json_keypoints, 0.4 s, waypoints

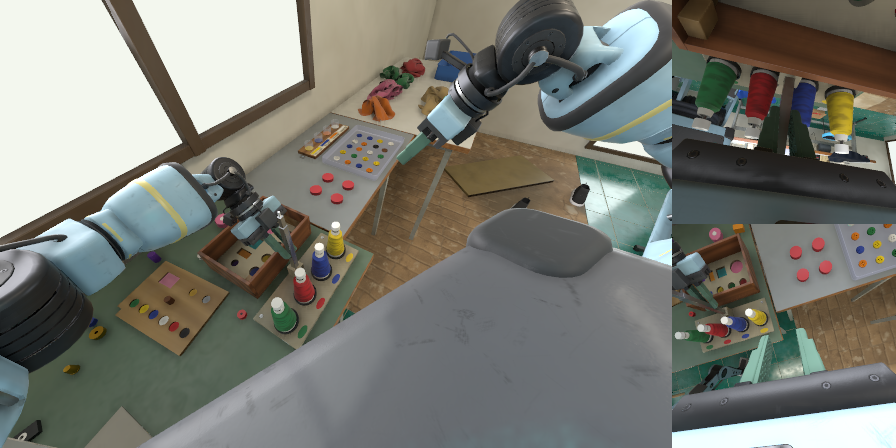R 414 -353 1123, 45 20 -87, 42 -91 1, 32. L 463 -87 915, -55 -33 -77, 50 -87 1, 13. Base. Head -30 50. Camera 152 -39 1364, 56 -32 -77, -50 -87 0
{"right": {"points": [359.6, -376.5, 1227.1, 402.9, -329.2, 1122.4, 424.5, -376.3, 1122.9]}, "left": {"points": [529.8, -47.9, 1007.0, 471.6, -101.4, 915.2, 455.1, -72.7, 914.9]}, "base": [0.0, 0.0, 0.000], "head": [-0.525, 0.873]}

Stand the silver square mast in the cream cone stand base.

{"right": {"points": [359.7, -375.8, 1226.4, 404.1, -329.3, 1121.7, 425.0, -376.6, 1122.4]}, "left": {"points": [529.6, -48.0, 1007.1, 474.9, -107.1, 915.2, 451.8, -67.1, 914.9]}, "base": [-0.2, 0.9, 0.000]}
